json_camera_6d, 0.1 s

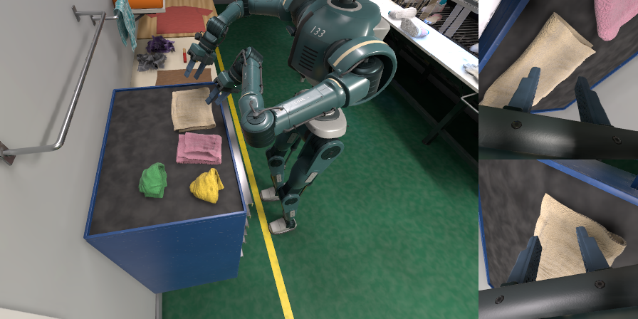R -199 -356 1016, -54 69 48, 56 -13 82, 46. L -96 -220 911, -66 54 53, -55 14 -82, 46. Base. Camera 1639, 4 -62 -79
{"right": {"position": [-0.199, -0.356, 1.016], "rotation": [-0.629, -0.708, 0.321, 0.562, -0.128, 0.817], "gripper": 0.046}, "left": {"position": [-0.096, -0.220, 0.911], "rotation": [0.519, 0.831, -0.200, -0.547, 0.143, -0.825], "gripper": 0.046}, "base": [0.000, 0.000, 0.000]}

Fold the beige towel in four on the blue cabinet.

{"right": {"position": [-0.212, -0.357, 1.014], "rotation": [-0.712, -0.667, 0.218, 0.481, -0.238, 0.843], "gripper": 0.046}, "left": {"position": [-0.099, -0.231, 0.917], "rotation": [0.604, 0.791, -0.096, -0.465, 0.252, -0.849], "gripper": 0.046}, "base": [0.000, 0.000, 0.000]}
